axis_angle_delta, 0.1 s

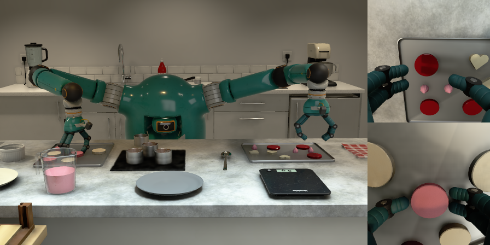R 471 -302 8, 1 1 -100, 89 -47 0, 53, tips 0 -36 133, 12 35 134, -12 35 134. L 517 566 73, 1 0 -100, -2 -100 0, 54, tips 0 36 133, 12 -35 134, -12 -35 134. Base. Camera 2003 127 448, -98 -2 -21, -2 100 -1

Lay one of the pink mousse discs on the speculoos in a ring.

right position: 0.0 0.0 -0.2; rotation: -0.73 -0.21 -0.65 0.1; gripper: 4.4; thumb: 0.0 0.5 -0.4; index: 0.0 -0.5 -0.4; middle: 0.0 -0.5 -0.4
left position: 0.0 0.0 0.0; gripper: 5.4; thumb: 0.0 0.0 0.0; index: 0.0 0.0 0.0; middle: 0.0 0.0 0.0
base: 0.0 0.0 0.0
